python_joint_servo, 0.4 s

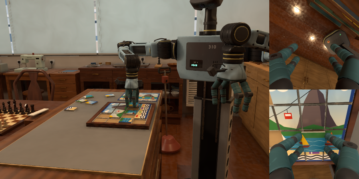R joints 84 95 -95 141 -99 83 24, 306 -315 59, -1 -1 -100, -93 -38 1, 50, tips 19 -35 131, 19 32 131, -19 32 131, -19 -34 131. L joints 89 43 -75 92 -90 104 -77, 508 198 180, 0 0 -100, -59 -81 0, 75, tips 19 46 130, 19 -46 131, -19 -46 131, -19 46 131. Torso joints 708. Base. Camera 1269 332 397, -82 -53 -22, -54 84 -2
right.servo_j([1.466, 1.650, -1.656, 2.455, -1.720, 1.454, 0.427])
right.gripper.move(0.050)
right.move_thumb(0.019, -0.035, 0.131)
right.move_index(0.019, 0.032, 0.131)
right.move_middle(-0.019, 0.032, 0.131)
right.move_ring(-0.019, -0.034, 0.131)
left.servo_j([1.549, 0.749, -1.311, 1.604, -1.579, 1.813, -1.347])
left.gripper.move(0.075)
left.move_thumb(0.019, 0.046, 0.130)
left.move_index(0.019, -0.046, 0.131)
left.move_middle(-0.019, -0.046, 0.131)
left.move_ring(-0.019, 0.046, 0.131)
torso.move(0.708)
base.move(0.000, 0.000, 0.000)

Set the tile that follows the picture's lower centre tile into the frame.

right.servo_j([1.463, 1.644, -1.658, 2.456, -1.722, 1.442, 0.424])
right.gripper.move(0.036)
right.move_thumb(0.019, -0.022, 0.129)
right.move_index(0.019, 0.012, 0.126)
right.move_middle(-0.019, 0.013, 0.126)
right.move_ring(-0.019, -0.013, 0.126)
left.move_ring(-0.019, 0.047, 0.131)
